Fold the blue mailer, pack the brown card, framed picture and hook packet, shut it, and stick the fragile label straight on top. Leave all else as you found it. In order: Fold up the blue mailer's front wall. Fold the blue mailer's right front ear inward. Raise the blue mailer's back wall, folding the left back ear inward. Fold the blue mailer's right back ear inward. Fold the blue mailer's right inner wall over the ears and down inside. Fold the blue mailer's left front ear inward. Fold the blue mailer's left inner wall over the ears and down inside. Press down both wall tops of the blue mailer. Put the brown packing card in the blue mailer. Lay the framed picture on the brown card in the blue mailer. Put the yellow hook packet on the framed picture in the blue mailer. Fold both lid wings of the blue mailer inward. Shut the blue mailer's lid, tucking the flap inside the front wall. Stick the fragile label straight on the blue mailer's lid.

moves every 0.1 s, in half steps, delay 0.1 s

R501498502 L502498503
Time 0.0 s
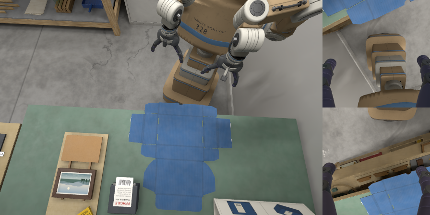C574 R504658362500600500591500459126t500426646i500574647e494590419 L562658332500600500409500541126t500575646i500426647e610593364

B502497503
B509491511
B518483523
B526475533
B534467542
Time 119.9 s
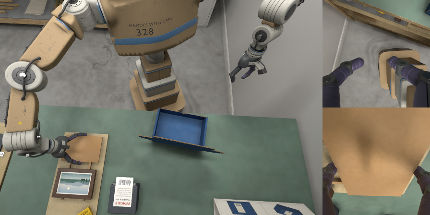C574 R399703257534594498505500600120t500430647i500567648e389618311 L588666337504598479405497468039t500528646i500472646e616585394

R505438509
R523428523
R546434542500502500500
R571452560
R589470575502502499500
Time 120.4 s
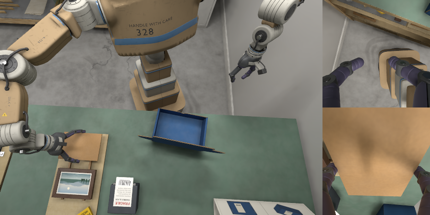C574 R404691261534594498506500600120t500431647i500568648e380610316 L588666337504598479405497468039t500528646i500472646e616585394

R596480580502504499500
R596484580
R599484581502504499500e491498505
R599484581e503494493
R599484581502502496500e515494486
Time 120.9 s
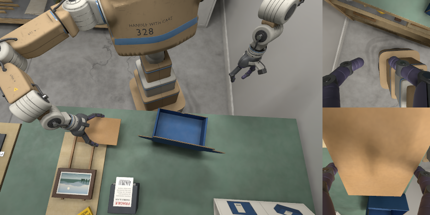C574 R427685279533594496509501600120t500431647i500568648e371611324 L588666337504598479405497468039t500528646i500472646e616585394

R600486573502504496500e531492474
R608488557502504499500
R617488535502504499500
R624490517502504499500
R624492505502504499500
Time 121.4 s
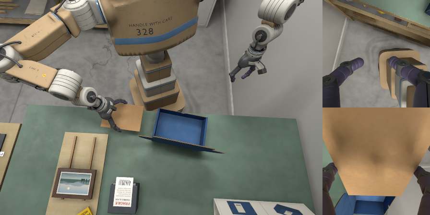C574 R455682294533594495513501599120t500431647i500568648e382608315 L588666337504598479405497468039t500528646i500472646e616585394

R621492500502504499500
R622494497499504498500e621490465
R619496489499504498500e618490476
R620498482499504498500
R617500477
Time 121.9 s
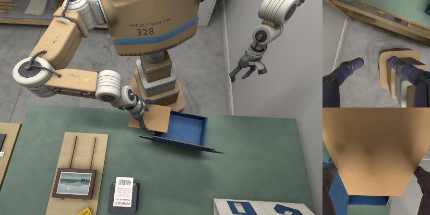C574 R488681293533594495516500599120t500431647i500568648e412605304 L589666337504598479405497468039t500528646i500472646e616585394

R615502474499502498500
R603502474
R587500478497504499500
R564500483
R544500488
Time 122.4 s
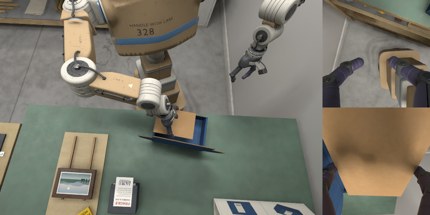C574 R516682286533594495519499598120t500431647i500568648e442606306 L589666337504598479405497468039t500528646i500472646e616585394

R521498492
hold
hold
hold
R497498502499500498500
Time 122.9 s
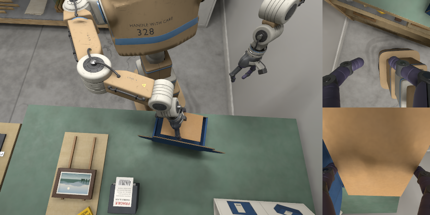C574 R523682284533594494519500598120t500431647i500568648e449606308 L589666337504598479405497468039t500528646i500472646e616585394

hold
R496508498
R491524489
R490540487
R493548492
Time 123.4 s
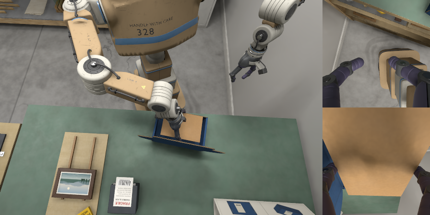C574 R522685283533594493519500598120t500431647i500568648e449608308 L589666337503598479405497468039t500528646i500472646e616585394

R497552499
R498554504
R497550502
R497544502
R497536502
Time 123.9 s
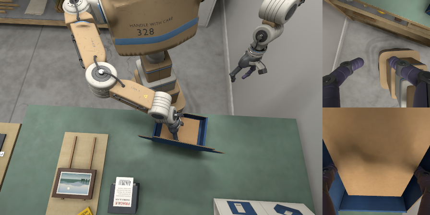C574 R522699282533594494519500598120t500431647i500568648e450617308 L589666337504598479405497468039t500528646i500472646e616585394

R495530503
R497516502
R497506502
hold
hold
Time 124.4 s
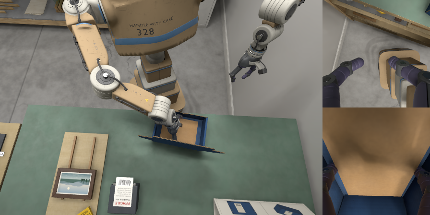C574 R522706282534594493519500598121t500431647i500568647e451621308 L589666337504598479405497468039t500528646i500472646e616585394

Rt500504501i500493502
Rt500501500i500500501
Rt500498500i500502500
hold
R497486502
R497460502
R497432502
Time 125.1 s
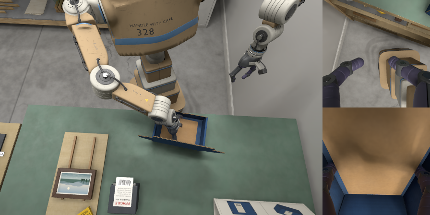C574 R522704282534594493519500598125t500429647i500570647e451621308 L589666337503598479405497468039t500528646i500472646e616585394

R498416504
R498418504t500499500i500501500
R496430505i500501499e502456503
R480450510501502502500e484464496
R448474519500504500500t500500499
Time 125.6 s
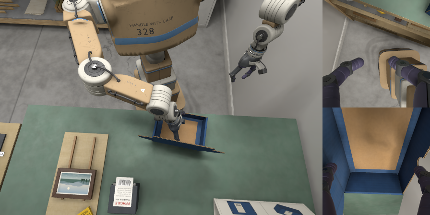C574 R522685282534594493519501598126t500428647i500571647e449609307 L589666337503598479405497468039t500528646i500472646e616585394

R414490528500506500500i500501500
R390488535502508499500
R379490539503508501500
R377490540503508501500
R373492534501510502500
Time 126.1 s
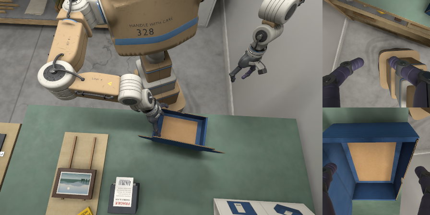C574 R497682290533594490526501597126t500428646i500572647e425607303 L589666337503598479405497468039t500528646i500472646e616585394

R371496526501510502500e383500518
R368500516503512501500e378502530
R369502511503512501500e378502542
R368502504503512501500
R369500499501512502500
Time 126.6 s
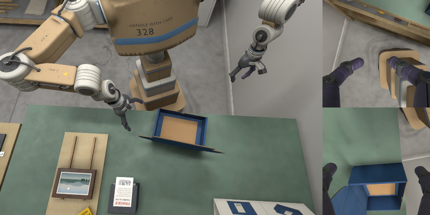C574 R464682295532594487536501593126t500428646i500572647e392607310 L588666337503598479405497468039t500528646i500472646e616586394

R374500484501512502500
R385498466501508502500
R388498453501508502500
R392498448500506500500
R393498445500506500500
